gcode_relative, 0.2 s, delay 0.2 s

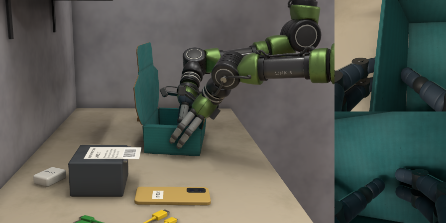R 454 -37 23, 14 26 -96, -1 -96 -26, 12, tips 0 -15 146, 12 15 146, -12 13 146. L 454 83 39, 58 17 -79, -5 -97 -24, 16, tips 0 21 144, 12 -14 145, -12 -11 144. Base. Camera 381 1118 363, 10 -97 -23, -100 -10 0

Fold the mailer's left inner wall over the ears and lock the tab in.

T1 G91 G1 X0.0 Y0.0 Z0.0 A0.0 B0.0 C0.0 S28.5
T2 G91 G1 X0.1 Y0.9 Z1.9 A-8.1 B0.2 C-0.1 S0.6
T2 M100 (thumb) 0.0 -1.7 -1.4
T2 M100 (index) 0.0 1.1 -0.6
T2 M100 (middle) 0.0 1.6 -0.7
